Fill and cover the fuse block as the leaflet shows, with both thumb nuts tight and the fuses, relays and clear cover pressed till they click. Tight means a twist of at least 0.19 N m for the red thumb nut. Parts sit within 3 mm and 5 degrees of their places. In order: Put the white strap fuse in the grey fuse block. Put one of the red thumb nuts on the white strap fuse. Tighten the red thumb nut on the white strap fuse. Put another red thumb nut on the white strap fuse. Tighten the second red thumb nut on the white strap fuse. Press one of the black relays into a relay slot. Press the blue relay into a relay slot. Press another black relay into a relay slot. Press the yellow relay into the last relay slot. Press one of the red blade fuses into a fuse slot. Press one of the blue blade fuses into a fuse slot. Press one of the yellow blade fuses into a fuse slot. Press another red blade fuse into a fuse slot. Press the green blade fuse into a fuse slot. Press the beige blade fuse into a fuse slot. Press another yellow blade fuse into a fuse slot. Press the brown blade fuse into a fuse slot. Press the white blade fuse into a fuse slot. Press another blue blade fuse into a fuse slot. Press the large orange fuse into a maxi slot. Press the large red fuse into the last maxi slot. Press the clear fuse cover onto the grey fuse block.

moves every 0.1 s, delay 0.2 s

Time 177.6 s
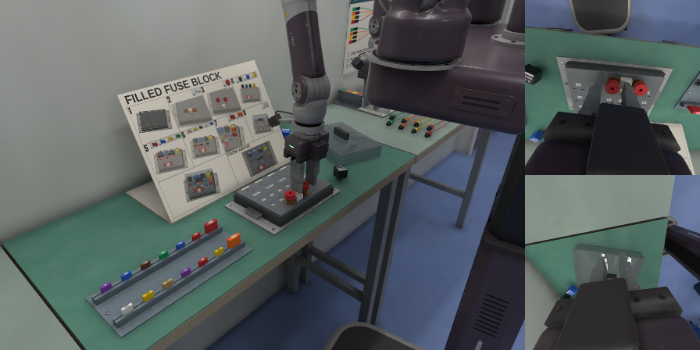C530 R582608545500600500573500431026e584481539 L524624453500600500426500433037e516499467

L501499498500463500500
L500499499501450500500
L500499499500447500500
L501499498500447500500
L501499498500446500500
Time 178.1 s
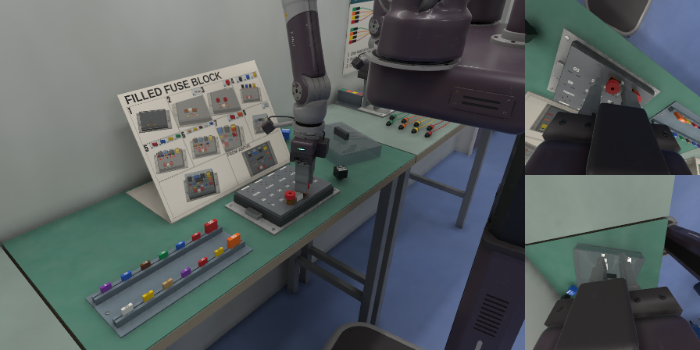C530 R582608545500600500573500431026e584481539 L524624453500600500474500404037e517499467

L500500499500447500500
L500500499500447500500
L500499499501447499500
L500499499501447499500
L500500499500447500500
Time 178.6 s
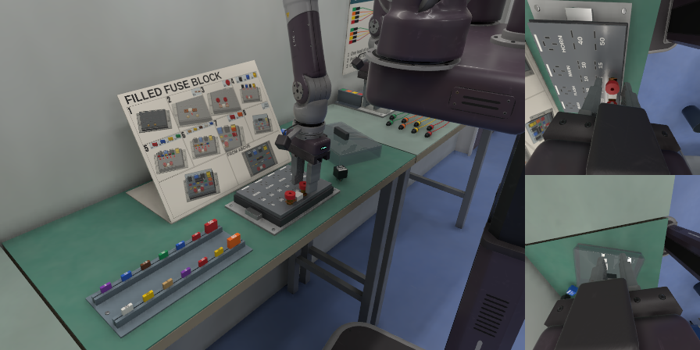C530 R582608545500600500573500431026e584481539 L524624453499600499569500428037e517499467

L501500499500447500500
L501499498500447499500
L500499498500446499500
L500499499500446500500
L500499499500447500500
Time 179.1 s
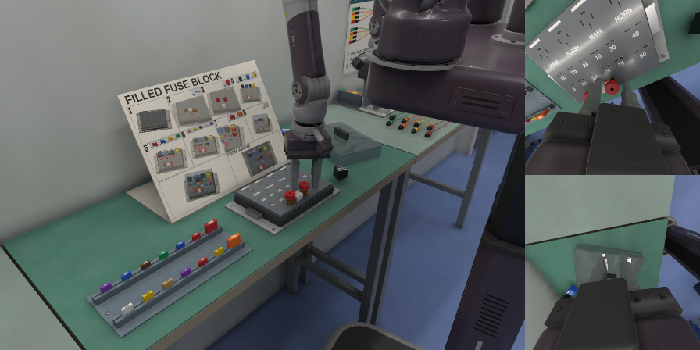C530 R582608545500600500573500431026e584481539 L524624453500600499598500522037e517499466

Re500500499 L500500499501447500500e497501502
L500500499501447500500
L501500498500447499500
L501500499501447499500
L500499499501447500500
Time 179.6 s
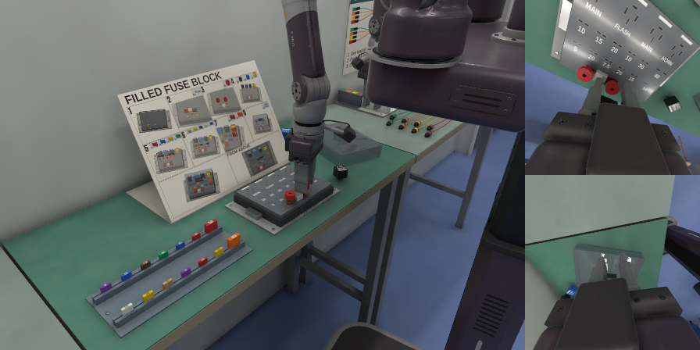C530 R582608545500600500573500431026e584481538 L524624453500600499532500595037e517499467

L500499499500447500500
L500499499500446500500
L500499499501446500500
L500500499501447500500
L501500499500447499500
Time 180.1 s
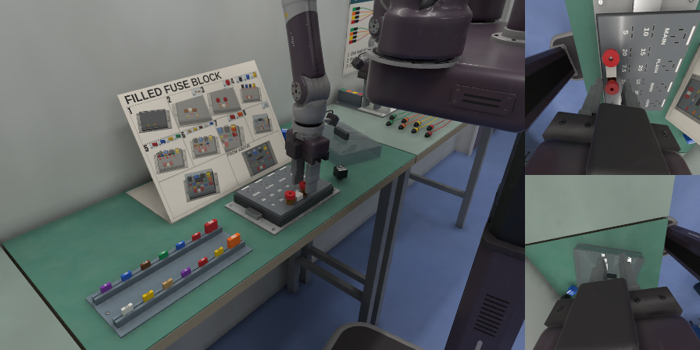C530 R582608545500600500573500431026e584481538 L524624453500600500435500576037e517499466

L501499499500447499500
L500499499500447500500
L500500499500461500500
L500500499501483500500
hold
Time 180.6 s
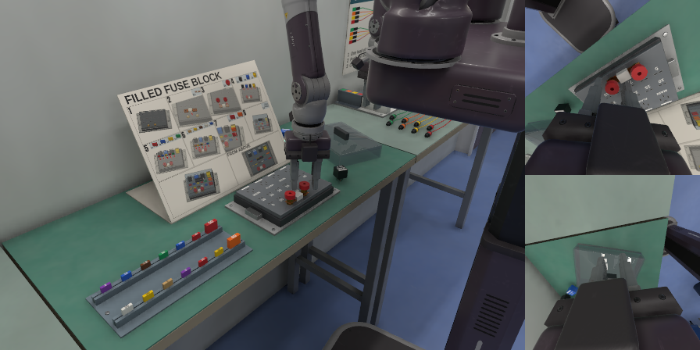C530 R582608545500600500573500431026e584481538 L524624453500600500401500487037e517499466

L500499498500500500463
hold
L500499499
hold
hold
L500499499500514500500
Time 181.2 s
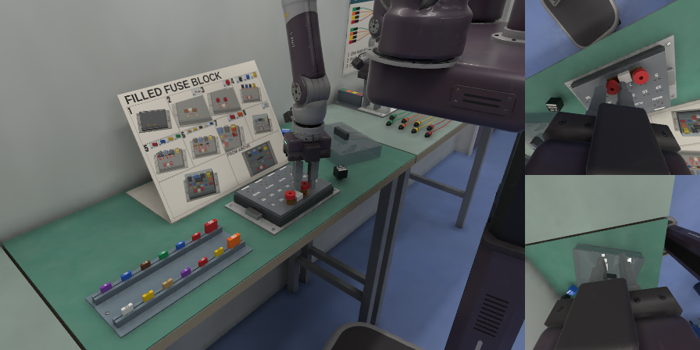C530 R582608545500600500573500431026e584481538 L524624453500600500402500479023e517499466

L500499499500536501500
L500499499500550501500
L500499499500553500500
L500499499500553500500
L500499499500553501500
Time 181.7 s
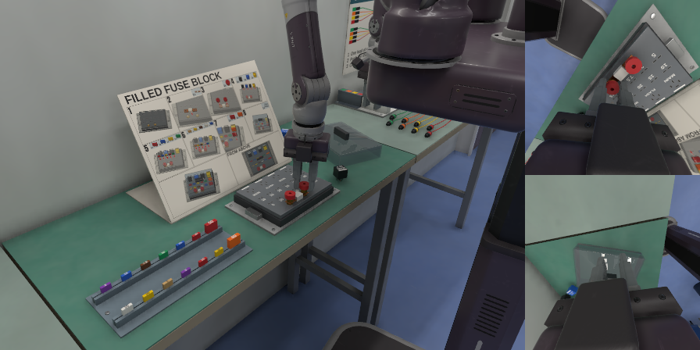C530 R582608545500600500573500431026e584481538 L524624453500600500403500526023e517499466

L500499499500553501500
L500499499500553500500
L500499499500554500500
L500499499500554500500
L500499499500553500500
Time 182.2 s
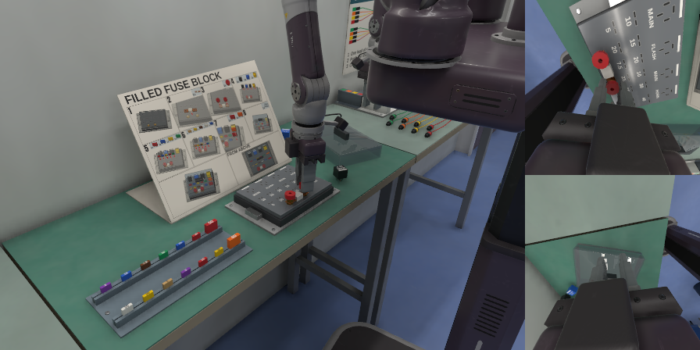C530 R582608545500600500573500431026e584481538 L524624453501600500471501596023e517499465

L500499499501553501500
L500500499500554501500
L500500499500554500500
L500500499500553500500
L500500499500553501500
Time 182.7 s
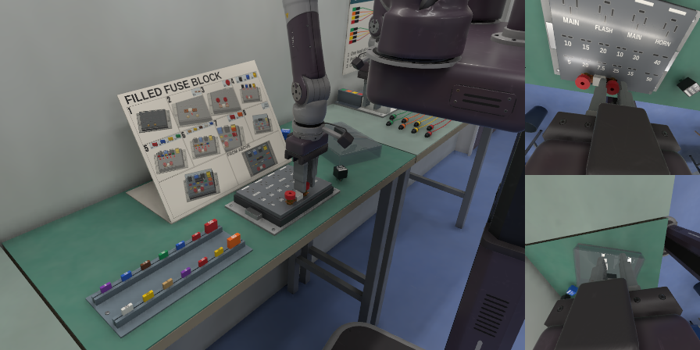C530 R582608545500600500573500431026e584481538 L524625453500600499575500566023e517499465

L500500499500553500500
L500500499500553500500
L500500499500553501500
L500500499500554501500
L500500499500554501500
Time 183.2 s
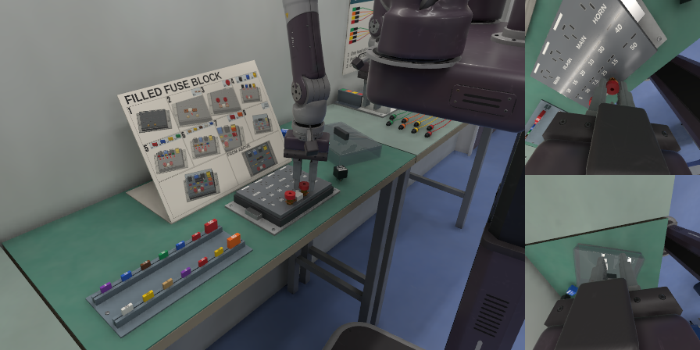C530 R582608545500600500573500431026e584482538 L524625453500600499598500481023e517499465

L500500499501553501500
L500500499501553500500
L500500499500554500500
L500500499500554501500
L500500499501553500500
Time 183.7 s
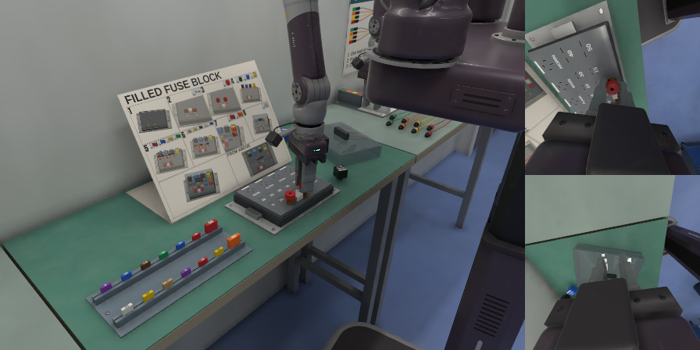C530 R582608545500600500573500431026e584482538 L524625453500600499534500406023e518499465

L500500499500553500500
L500500499500553501500
L500500499501539500500
L500500499501517500500
Le497502508
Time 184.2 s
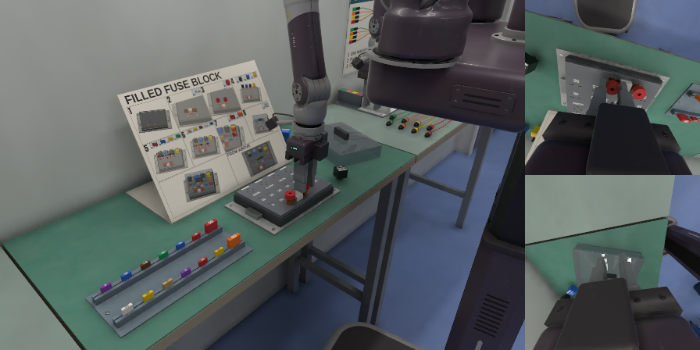C530 R582608545500600500573500431026e584481538 L524625453500600500437500423023e518499465

Le496503510
Le497502508
hold
hold
L500500499500500500514
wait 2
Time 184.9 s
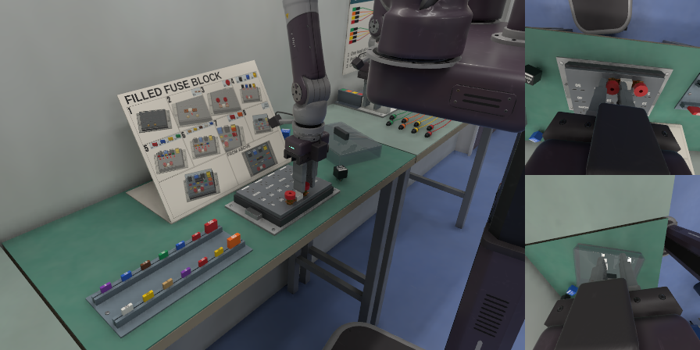C530 R582608545500600500573500431026e584481538 L524625453500600500426500433023e517499465

L501499499501486500500
L501499498500463500500
L500499498500450500500
L500499499500447500500
L500499499500447500500
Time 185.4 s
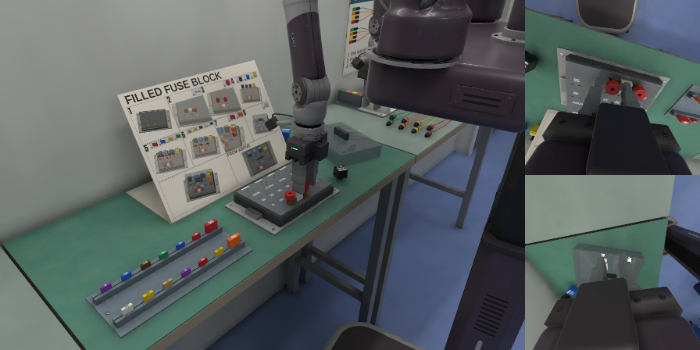C530 R582608545500600500573500431026e584481538 L524625453500600500446500416037e518499465

L500499499500447500500
L500500499500447500500
L501500499500447500500
L501499499501446500500
L500499499501446500500
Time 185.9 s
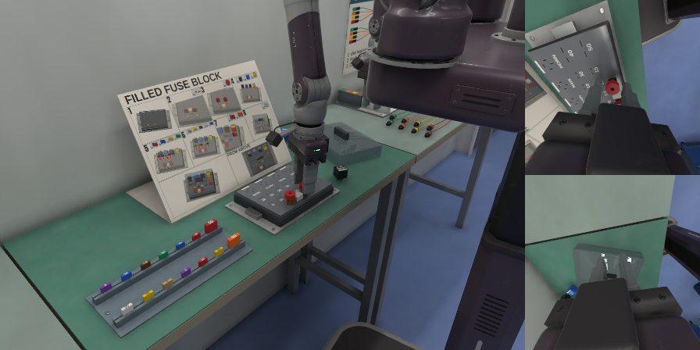C530 R582608545500600500573500431026e584481538 L524625453499600499544500410037e518499465

L500499499500447499500
L500499499500447499500
L500499498500447500500
L500499498500447500500
L501500499501447499500
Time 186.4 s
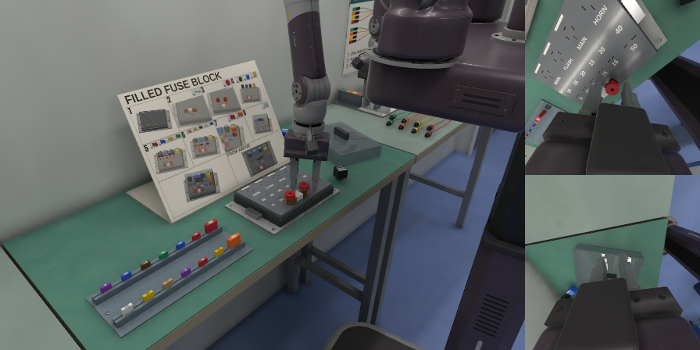C530 R582608545500600500573500431026e584481538 L524625453500600499600500491037e518498464

L501500499501446499500
L500499499500447500500e498500503
L500499499500447500500
L501500498500447499500
L500499499501447499500
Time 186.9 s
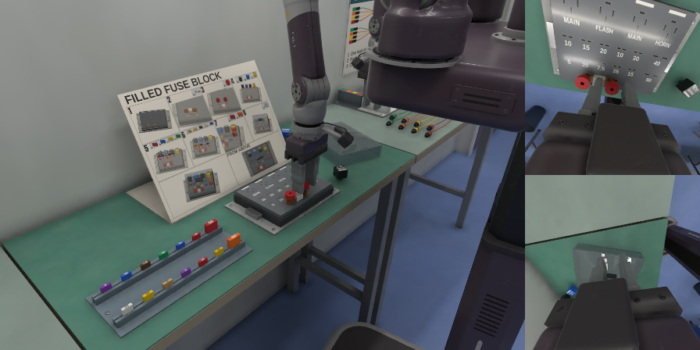C530 R582608545500600499573500431026e584481539 L524624453500600499559500581037e518498465

L500499499501447500500
L500499498500447500500
L500499499500447500500
L500499499500447500500
L501500499501447500500
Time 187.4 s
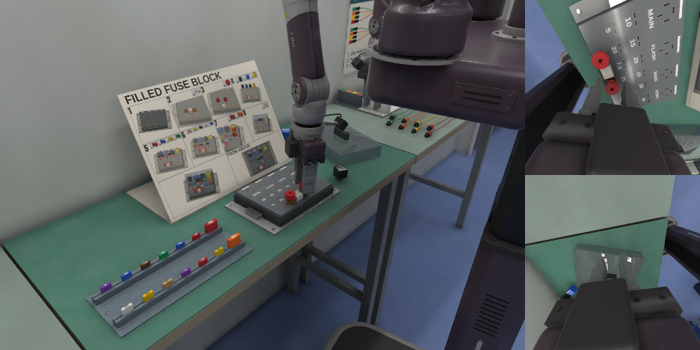C530 R582608545500600500573500431026e584481539 L524624453501600500461500592037e517499464

L501500499501447500500
L500499499500447500500
L500499499500447500500
L500499499501461500500
L500499499501483500500
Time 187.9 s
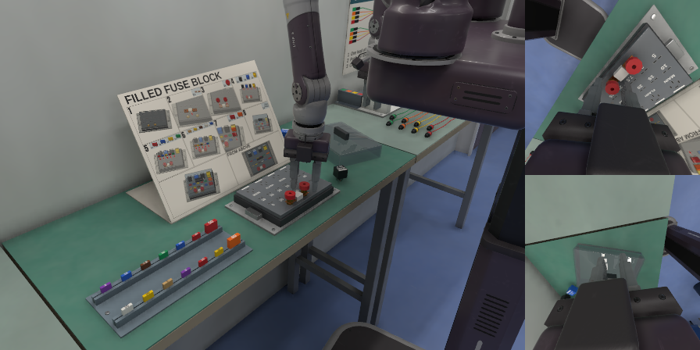C530 R582608545500600500573500431026e584481539 L524624453500600500401500514037e518499464

hold
L500499499500500500463
hold
hold
hold
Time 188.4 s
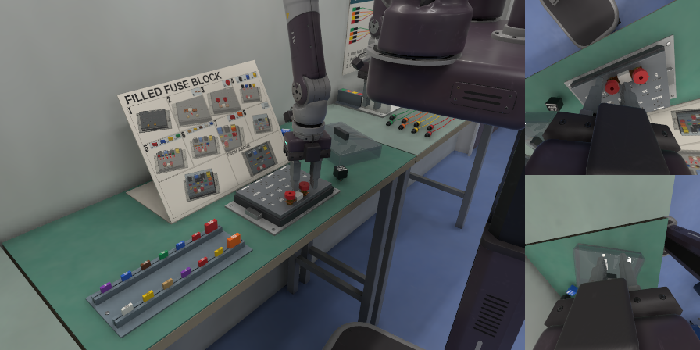C530 R582608545500600500573500431026e584481539 L524624453500600501402500479023e518498464

hold
L500500499500515500500
L500500499500537500500
L500500499500549500500
L500500499500553500500
L500500499500553500500
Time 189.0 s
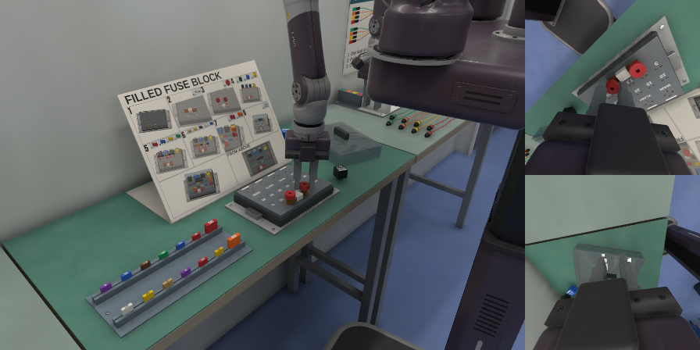C530 R582608545500600500573500431026e584481539 L524624453500600501401500516023e518498464

L500500499500553501500
L500500499500553501500
L500500499500553501500
L500500499500554500500
L500500499500553500500
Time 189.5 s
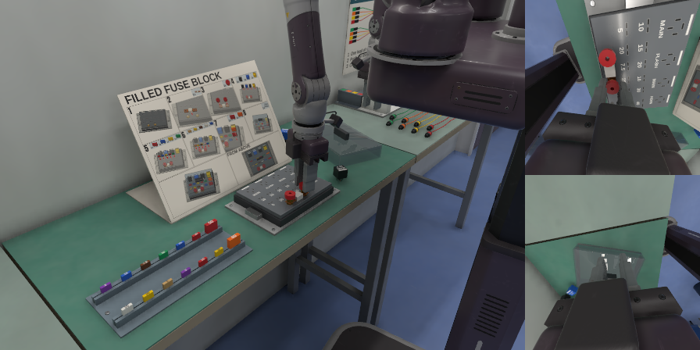C530 R582608545500600500573500431026e584482539 L524624453501600500462500592023e518498464

L500500499500553500500
L499500499500553501500
L499500499500553501500
L500500499500553501500
L500500499500554501500
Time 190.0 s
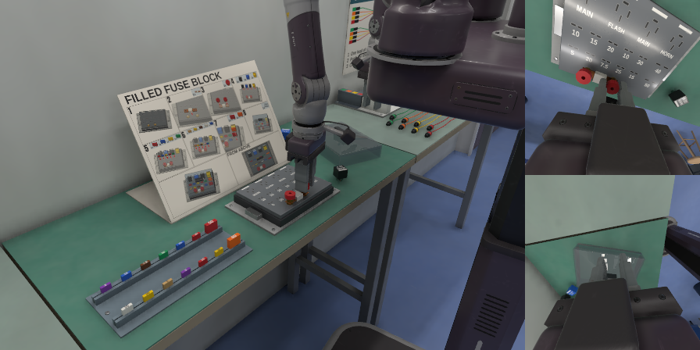C530 R582608545500600500573500431026e584482539 L524624453501600499559500581023e518498463

L500500500500554500500
L500500500500553501500
L500500500500553501500
L500500500500553501500
L500500500501553501500
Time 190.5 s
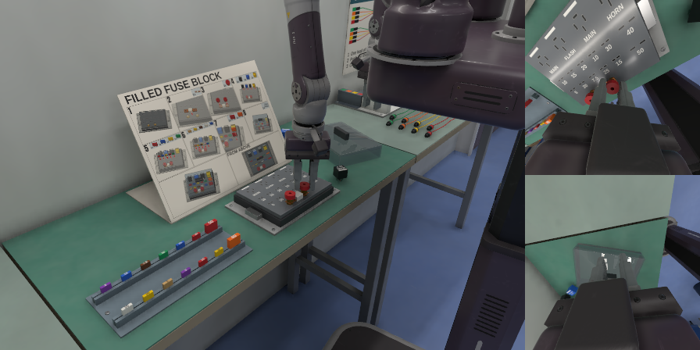C530 R582608545500600500573500431026e584482539 L524624453500600499600500491023e518498463

L500500500501553500500
L500500500500554500500
L500500500501553501500
L500500500501554500500
L501500499501553500500
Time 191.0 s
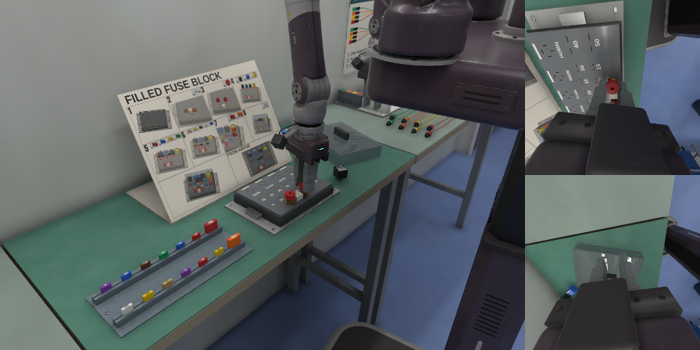C530 R582608545500600500573500431026e584482539 L524625453500600499543499410023e519498463

L501500499501553501500
L501500499501554501500
L501500499500553500500
L501500499500539500500
L500500499500517500500
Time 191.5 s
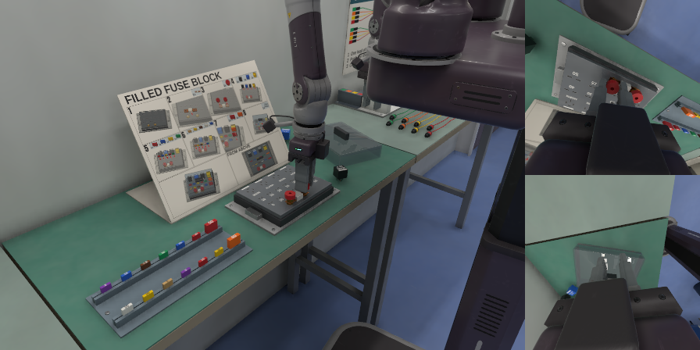C530 R582608545500600500573500431026e584482539 L524625453499600500445500416023e519498463

hold
hold
L500500499500500500514
hold
hold
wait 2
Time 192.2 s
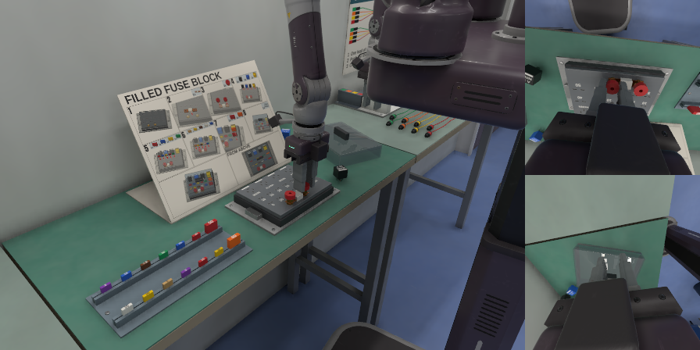C530 R582608545500600500573500431026e584482539 L524625453500600500426500433023e519498463

hold
hold
L501499498500485500500
L501499498500463500500
L500500499500451500500
L500500499501447500500
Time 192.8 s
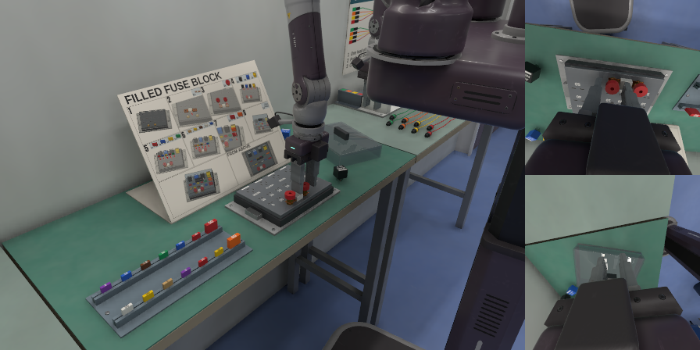C530 R582608545500600500573500431026e584481539 L524625453500600500428500430037e519498463

L500499499501447500500
L501499499500447499500
L501500498500446499500
L500500498500447500500
L500499499500447500500
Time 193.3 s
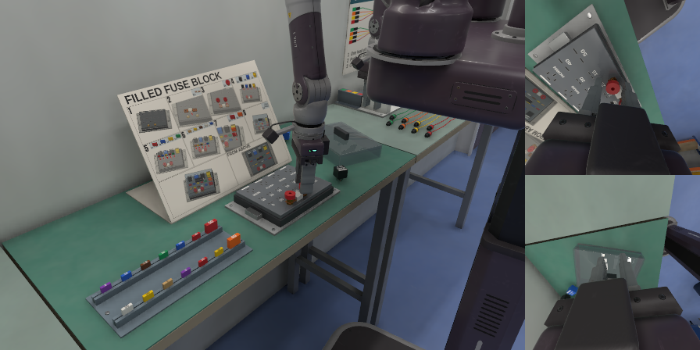C530 R582608545500600500573500431026e584481539 L524625453500600500525500403037e519498463

L500499499500446500500
L500499499500447499500
L501499499501447499500
L501500499500447500500
L500500498500447500500
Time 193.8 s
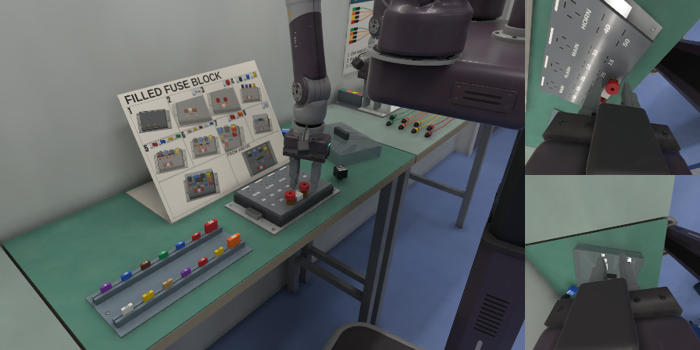C530 R582608545500600500573500431026e584481539 L524625453500600499596500472037e519498462

L500499498500447500500
L500499499501446499500
L500500499501447499500
L500500499500447500500
L501499499500447500500
